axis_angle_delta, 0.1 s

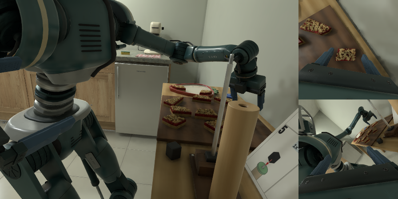R 181 -292 221, 17 98 0, 79 -14 -60, 110. L 585 251 75, 28 34 -90, 79 -62 1, 86. Base. Camera 397 -499 314, -23 91 -34, 96 26 5

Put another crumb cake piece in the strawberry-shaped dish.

right position: 0.0 0.0 0.0
left position: -0.1 0.1 -2.1; rotation: 0.30 0.95 0.06 0.5
base: 0.0 0.0 0.0
